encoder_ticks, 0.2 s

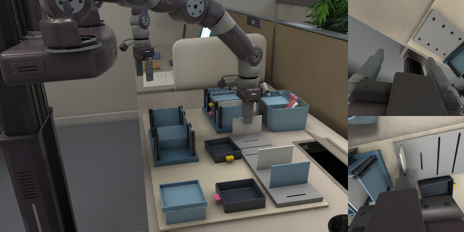R joints -19 85 13 36 1 46 18, 564 -13 85, 0 1 -100, 0 -100 -1, 2. L joints 40 28 43 117 -1 -7 -19, 242 340 176, -1 -1 -100, 34 -94 1, 94. Torso joints 840. Base. Camera 194 -982 534, 11 92 -39, 99 -14 -5
1832,3013,2191,2462,2055,2570,2258,2,2502,2366,2533,3375,2039,1971,1832,94,840,0,0,2048

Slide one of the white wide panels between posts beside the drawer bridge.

1827,2911,2235,2540,2050,2551,2266,0,2503,2366,2534,3375,2038,1971,1832,94,840,0,0,2048
